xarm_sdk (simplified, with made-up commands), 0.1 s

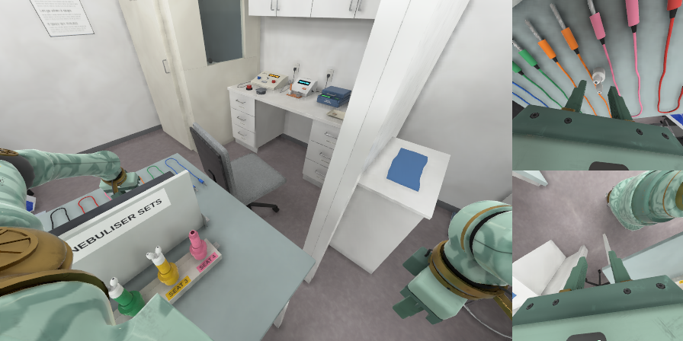R 353 -142 231, 1 0 -100, -87 50 0, 40. L 329 738 58, 19 18 -97, -68 73 0, 41. Base. Head 30 40. Camera 117 42 635, 66 38 -64, 50 -87 0
right.set_servo_cartesian([353.0, -141.6, 230.5, -179.8, 0.3, -119.9])
right.set_gripper_position(310)
left.set_servo_cartesian([329.2, 738.0, 58.4, -180.0, 15.1, -137.2])
left.set_gripper_position(316)
base.move(0.0, 0.0, 0.0)
head.move(29.9, 40.1)

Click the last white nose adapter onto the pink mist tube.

right.set_servo_cartesian([353.3, -141.7, 230.4, -179.8, 0.3, -119.9])
left.set_servo_cartesian([329.1, 736.8, 26.8, -179.5, 15.5, -136.6])
